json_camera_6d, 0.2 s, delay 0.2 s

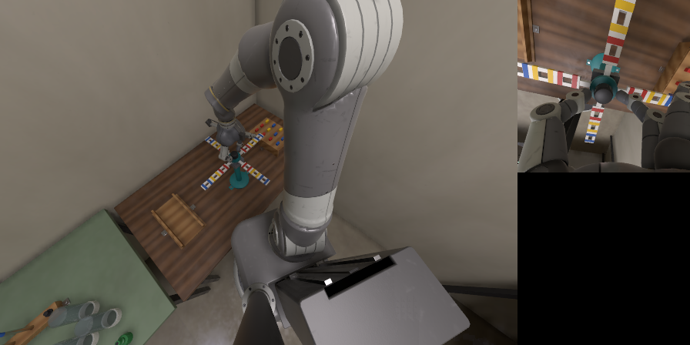R -109 -87 760, 0 50 86, 49 -75 44, 42, tips 0 -34 176, 30 123 159, 0 32 178, -30 122 159. Base. Camera 869, 0 -50 -86
{"arm": {"position": [-0.109, -0.087, 0.760], "rotation": [-0.870, -0.425, 0.251, 0.494, -0.752, 0.437], "gripper": 0.042, "thumb": [0.000, -0.034, 0.176], "index": [0.030, 0.123, 0.159], "middle": [0.000, 0.032, 0.178], "ring": [-0.030, 0.122, 0.159]}, "base": [0.000, 0.000, 0.000]}

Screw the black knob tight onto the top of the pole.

{"arm": {"position": [-0.110, -0.087, 0.761], "rotation": [-0.959, 0.245, -0.141, -0.283, -0.828, 0.484], "gripper": 0.043, "thumb": [0.000, -0.034, 0.176], "index": [0.030, 0.125, 0.157], "middle": [0.000, 0.032, 0.178], "ring": [-0.030, 0.125, 0.157]}, "base": [0.000, 0.000, 0.000]}
